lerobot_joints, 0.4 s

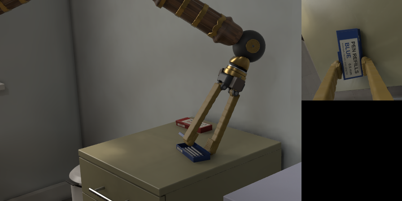R joints -4 63 62 -11 85 72, 995 10 44, -46 -23 -86, 76 39 -52, 54. Camera 1046 -1407 555, -13 96 -25, 99 12 -5
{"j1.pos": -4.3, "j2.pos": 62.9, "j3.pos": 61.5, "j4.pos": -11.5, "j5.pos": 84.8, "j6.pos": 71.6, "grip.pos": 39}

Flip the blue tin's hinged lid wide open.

{"j1.pos": -4.4, "j2.pos": 63.7, "j3.pos": 60.3, "j4.pos": -11.8, "j5.pos": 86.6, "j6.pos": 71.5, "grip.pos": 50}
